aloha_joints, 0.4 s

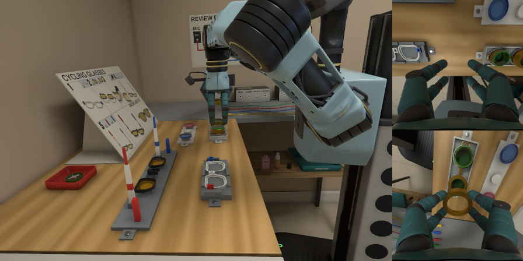R joints 118 32 -86 101 -63 104 -132, 402 -86 123, 0 0 -100, 91 42 0, 37, tips 18 -27 131, 19 27 131, -19 28 131, -19 -28 131. L joints 142 40 -110 116 -49 88 -9, 353 114 110, 1 -1 -100, 22 -98 1, 35, tips 19 26 131, 19 -26 131, -19 -26 131, -19 26 131. Torso joints 456. Base. Camera 211 766 290, 30 -90 -31, -95 -29 -6
[2.479, 0.698, -1.912, 2.021, -0.849, 1.537, -0.156, 0.32, 0.019, 0.026, 0.131, 0.019, -0.026, 0.131, -0.019, -0.026, 0.131, -0.019, 0.026, 0.131, 2.053, 0.559, -1.498, 1.758, -1.104, 1.807, -2.308, 0.33, 0.018, -0.027, 0.131, 0.019, 0.027, 0.131, -0.019, 0.028, 0.131, -0.019, -0.028, 0.131, 0.456, 0.000, 0.000, 0.000]

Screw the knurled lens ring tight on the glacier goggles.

[2.586, 1.034, -1.957, 2.148, -0.883, 1.734, -0.280, 0.32, 0.019, 0.025, 0.131, 0.019, -0.026, 0.131, -0.019, -0.026, 0.131, -0.019, 0.026, 0.131, 1.972, 0.341, -1.477, 1.724, -1.155, 1.726, -2.486, 0.20, 0.018, -0.015, 0.128, 0.022, 0.007, 0.125, -0.016, 0.007, 0.124, -0.016, -0.008, 0.125, 0.457, 0.000, 0.000, 0.000]
